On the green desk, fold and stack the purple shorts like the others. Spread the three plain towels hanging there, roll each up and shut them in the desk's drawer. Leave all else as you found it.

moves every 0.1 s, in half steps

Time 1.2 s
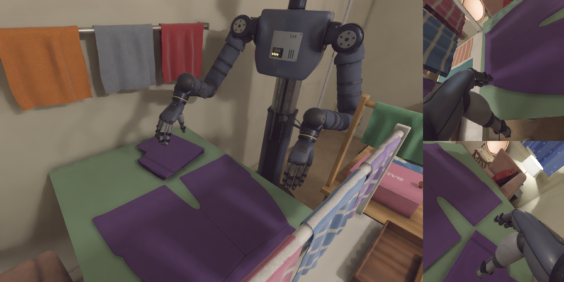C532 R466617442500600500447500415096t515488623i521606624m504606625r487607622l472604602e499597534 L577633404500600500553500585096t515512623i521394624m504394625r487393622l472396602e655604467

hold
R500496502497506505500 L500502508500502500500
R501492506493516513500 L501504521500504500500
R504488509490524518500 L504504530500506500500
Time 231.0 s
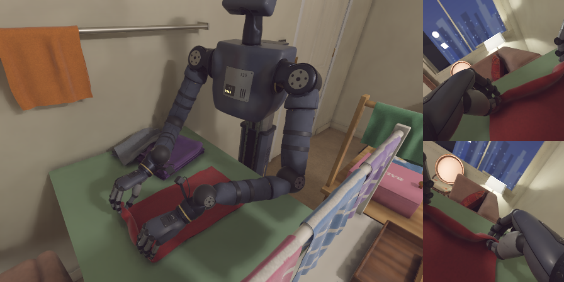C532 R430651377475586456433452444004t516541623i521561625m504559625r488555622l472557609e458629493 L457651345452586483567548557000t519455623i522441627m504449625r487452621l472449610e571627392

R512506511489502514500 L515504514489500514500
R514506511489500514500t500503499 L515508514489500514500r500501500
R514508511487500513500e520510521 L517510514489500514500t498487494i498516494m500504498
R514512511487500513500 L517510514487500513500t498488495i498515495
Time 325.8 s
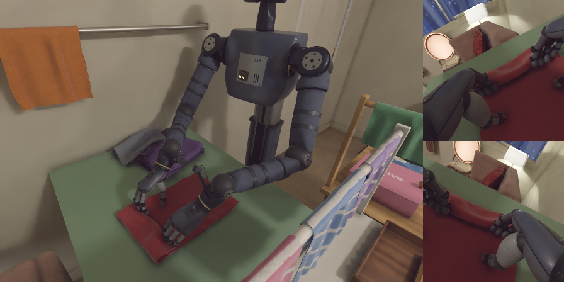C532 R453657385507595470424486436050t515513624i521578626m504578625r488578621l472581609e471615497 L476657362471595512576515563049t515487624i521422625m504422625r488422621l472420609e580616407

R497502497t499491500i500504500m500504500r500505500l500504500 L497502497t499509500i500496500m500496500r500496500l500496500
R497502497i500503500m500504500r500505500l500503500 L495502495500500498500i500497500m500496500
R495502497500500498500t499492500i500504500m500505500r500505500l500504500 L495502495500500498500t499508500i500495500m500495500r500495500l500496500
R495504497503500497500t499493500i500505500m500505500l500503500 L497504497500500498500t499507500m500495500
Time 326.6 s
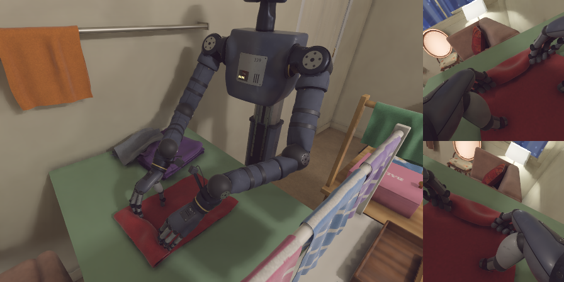C532 R451657383510595472424489436071t515502624i521588626m504588625r488588622l473589609e470614494 L474657361474596514576511564070t515497624i521413626m504411625r488413621l473412609e577614405

R497502497t499493499i500503499m500504500r500504500l500504499 L495502497t499507500i500496500m501494500r500496500l500496499
R497502497 Lt499506499l500497499
R497502495502500500500t499494499i500504500m500504500r500504500l499506498 L497504497502500498500t499506499i500496500m500496500r500496500l500497499
R497502495 L497502497m499500500l500497499
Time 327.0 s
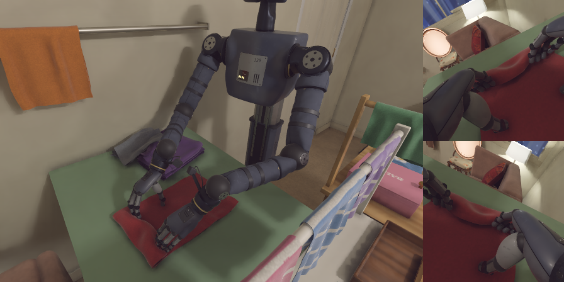C532 R450657383510596473424490436080t515497624i521592625m504592625r488592622l472593608e470613493 L473657360475596515576510564079t515501624i521409626m505406625r488408621l473408608e576613405

R497502497t499497500 L497502497m499501500
Rt499499500 Lt499500500m499500500r500502500l500501501
R498502500 Lt500491501i500503500m500501500r500504500l500505502
Rt499501500 Lt500485501i500506500m500503500r500504500
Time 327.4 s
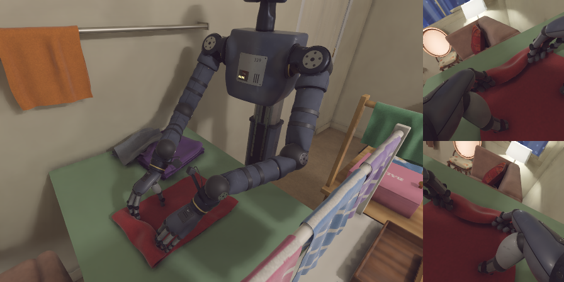C532 R450657382510596473424490436081t515496624i521593625m504593625r488593622l472594607e470613492 L473657360475596515576510564076t515499624i521410626m504407625r488411621l472409609e575613404

Rt499502500 Lt501483501i500507500m500504500r500503500
Rt499502501 Lt500489500m500504500r500503500l500503500
Rt499503501 Lt500495500i500504500m500504500r500505500l500505500
Rt500504501 Li500503500m500505500r500507500l500506500
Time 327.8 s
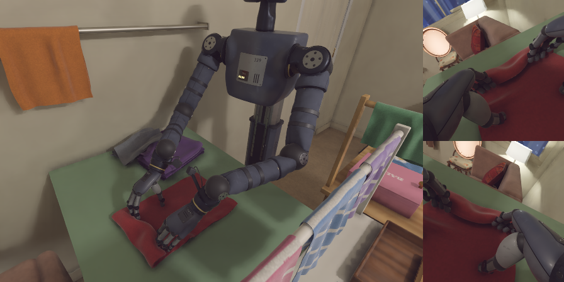C532 R450657382511596473424490436081t515497624i521593625m504593625r488593622l472594607e470613492 L473657360475596515576510564058t516487625i521416626m504412625r488415621l473415609e575613404

R498502500500500500500t500502500m500499500r500499500l500499500 Li500503500r500506500l500505500
Rt500507501i500497500m500498500r500494500l501495502 Lm500503500r500505500
Rt500512501i500493500m500496500 Lm500502500l500503500
R502496502498502502500t500516501i500492500m500495500r500495500l500496501 L500494502498500502500t499501500i500499500m500501500r500500501l500499500
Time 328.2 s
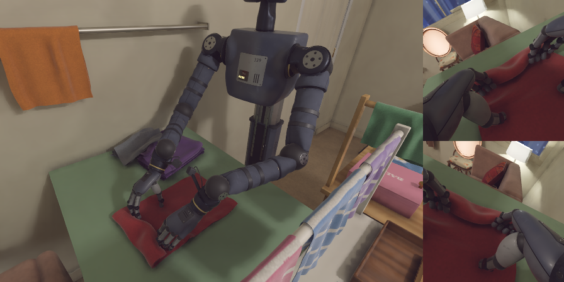C532 R450657382511596473424490436069t515504625i521588625m504590625r488588622l473590609e470613492 L473657360475596515576510564055t516487625i521418626m504416625r488421621l473419609e575613404

R505488505497502503500t500512500r500497500l500497501 L503486505497500503500r500497500l500497500
R507482506495500505500i500496500m500496500r500496500l500496500 L507482506497500505500t499510500i500492500m500494500r500489500l500490499
R505478503494498507500t500501499i500497500m500496500r500494500l500494500e493502513 L505480503495500505500t499503499i500498500m500500501r500495500l500492499
R503476503495496511500t500498499i500499500m500498500r500497500l500497500e491498510 L502478502490504506500t500509499i500493499m500493500r500491500l500492498
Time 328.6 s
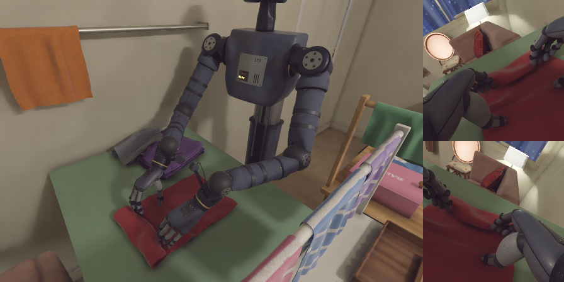C532 R451653383506595470425485436055t515513625i521583625m504585625r488582622l473583609e470614495 L474653361471595511576515563064t515492625i521414626m504414626r488413622l472410609e578614405

R502476500498494516500t500497499i500501500r500501500l500501500 L500476500485508505500t500503500i500497500m500498500r500497500l500498500
R500476500500492518500t500489500i500509500m500508500r500510500l500510498 L498476498483508504500t500506500i500494500m500495500r500495500l500497499
R496474499499490520500t500496500i500502500m499500500r500503500l500504499 L497476495481510504500t500501500i500499500m500499500r500499500l500500501
R494474501499490520500t500491500i500508500m500507500r500508500l500507498 L495474493481510504500t500502500i500498500m500497500r500497500l500498499
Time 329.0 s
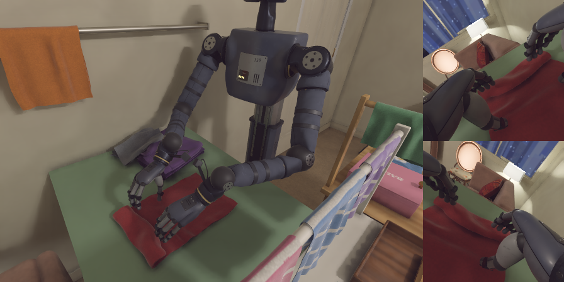C532 R450647383494595469432474432066t515506625i521588626m504588625r488588622l473590608e468613496 L473648359469595500580526555073t515497624i521409625m504409626r488409622l472408608e581614405

R492476500498490518500t500498500i500502500m500501500r500502500l500501500 L494474490481510504500t500502500
R490474498498490518500t500494500i500505500m500506500r500506500l500504499 L493474486481508504500i500498500m500498500r500498500
R488472497500492518500t500498500i500502500m500502500r500502500 L489472483483508504500t500502500i500498500m500498500r500498500
R486472499499492520500t500497500i500503500m500503500r500503500l500503499 L488472481483510504500
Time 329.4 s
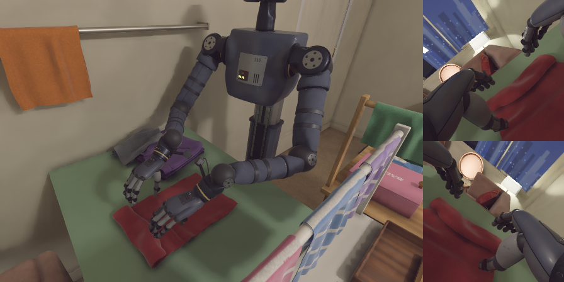C532 R447641383483593468441464427077t515501625i521593626m504593625r488593622l472594607e465612497 L471641356465593489582536545079t515500624i521407625m504406626r488406622l472405607e582613402

R482472496499490520500 L488472479481510504500
R486480497499494514500 L491480484487506503500
R494490499499498504500
hold
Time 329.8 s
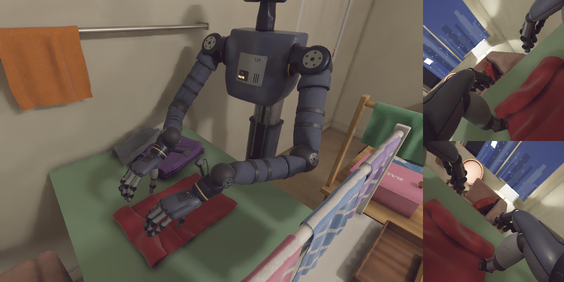C532 R445638382477591467447459425079t515499624i521594626m504594625r487594622l472596607e463611498 L470638353463592483583540539080t515501624i521406625m504406625r488405622l472405607e581611399

hold
hold
Lt509495501i500495499m500499500
Lt538474498i501485496m500489499r500494499l500499500
Lt555447484i503465484m500471497r498483496l497492496
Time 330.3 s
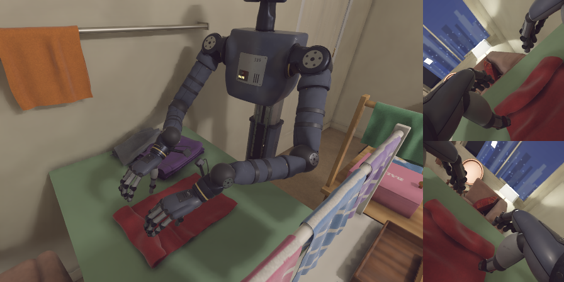C532 R445638383477591467447459425079t515499624i521594626m504594625r487594622l472596607e463611498 L470638353463592483583540539077t529494626i522400624m504403625r488404622l472405607e581611399

Lt546427464i505459475m500453485r496462486l492482489
Lt508423454m501459482r496463483l490476481
Lt484445464i502487489r497476485l491478481
Lt480471481i501494494m500490491r499490492l495489488
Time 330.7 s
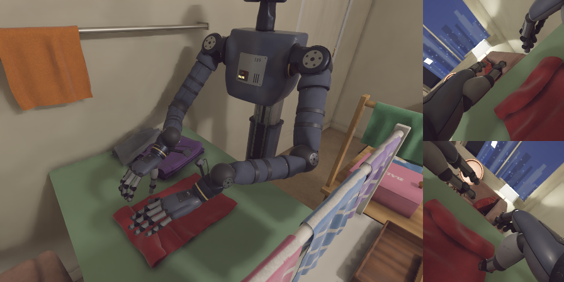C532 R445638383477591467447459425079t515499624i521594626m504594625r487594622l472596607e463611498 L470638353463592483583540539035t568406580i526360600m504353609r483363605l463382591e581611399

Lt490491495m500494493r499492492
Lt495497499l499498497
Rt509505501i500505499m500502500 Lt497500501m500497497
Rt537526498i501520493m500514500r500506499l500501500 Lt498499500
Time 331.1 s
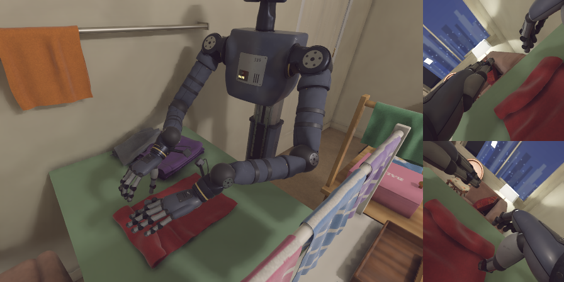C532 R445638383477591467447459425079t517500625i521595625m504594625r487594622l472596607e463611498 L470638353463592483583540539030t556396575i527356597m504347602r482355598l461380589e581611399

Rt555553483i503533486m500532496r498522496l497507496
Rt545574464i505537478m500549482r497532490l493515491
Rt507578454m501542478r496534484l490522485
Rt485556464i502513489r497523486l491521483 Lt501500500
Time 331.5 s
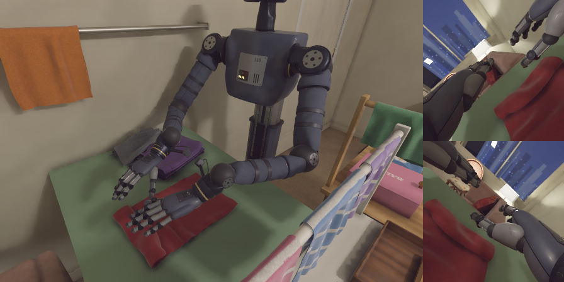C532 R445638382477591467447459425048t577576591i526635605m504644611r485627612l466608600e463611498 L470638353463592483583540539030t556396575i527356597m504346602r482355597l461380588e581611399

Rt480528483i501508492m500509491r498512491
Rt489507498r499509491l497505494 Lt501500500
R500502502t495502500l499502497 Lt499500500
R491520494500500502500r500505495l499502497 L495518497498500502500
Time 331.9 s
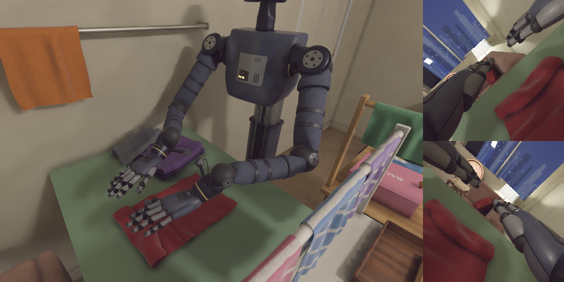C532 R445638383477591467447459425030t557603575i527643597m504653602r482643599l461621588e463611498 L470638353463592483583540539030t556396574i527356597m504346602r482355597l461379588e581611399

R481546483497502503500 L485546493497500503500t499500500
R476560478495504503500e515504481 L479560491499500504500
R478560479 L480560489499500504500
R480554479495504503500 L483556492497500505500
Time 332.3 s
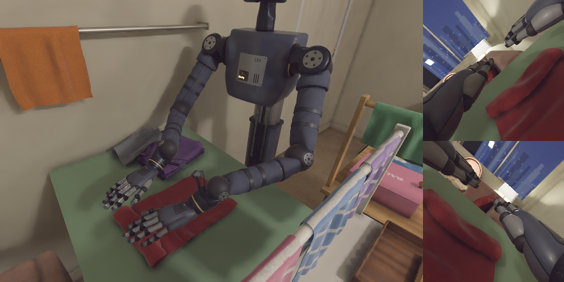C532 R440650378475590465447457427029t556604574i527643597m504653602r483645597l460623585e466611494 L466650351461590482582543538030t555396574i527356597m504346602r482355597l461379588e577611401

R481550483495504503500 L485550493497500505500
R486548489497504503500 L487546493499500504500
R486544489495504503500 L490544491499500504500
R490542490 L491542494497500503500
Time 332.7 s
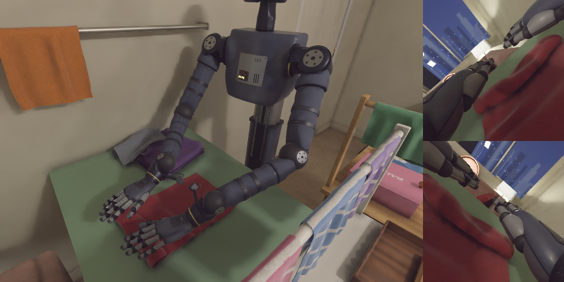C532 R436660375471589463446453430029t556604574i527643597m504653602r483645597l460623585e472612488 L463660349458589481580546537030t555396574i527356597m504346602r482355597l461379588e572609400

R492540492 L491540494
R493536494498500502500 L493538496500500502500
R495534497 L493534494
R495528497500500502500 L497530495
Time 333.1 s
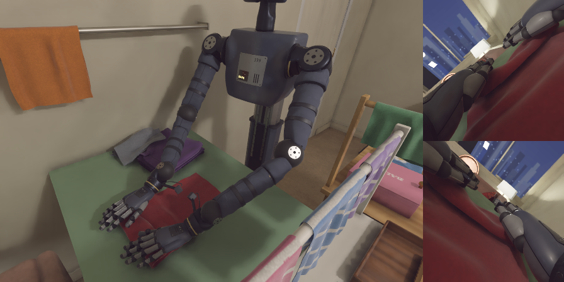C532 R435669373471588462446452431029t556604574i527643597m504653602r483645597l460623585e475612483 L461669348457588480580548537030t555396574i527356597m504346602r482355597l461379588e565603396

R497520497 L499518496500500502500
R500510500 L500510498
R502504502 L502502500
R505500505 L505500505
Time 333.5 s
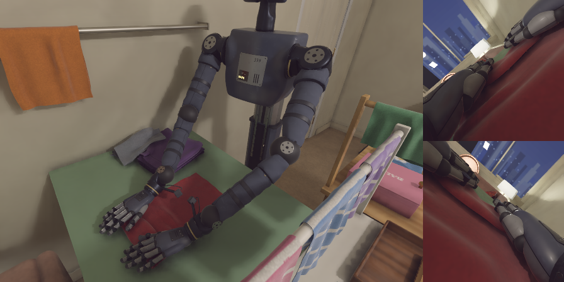C532 R434672373470588462446452431029t556604574i527643597m504653602r483645597l460623585e477611481 L461672347456587480579549537030t555396574i527356597m504346602r482355597l461379588e562600395

R508500508 L508502508
R512500511 L510502510
R514498511 L513500513
R515498514 L517500516
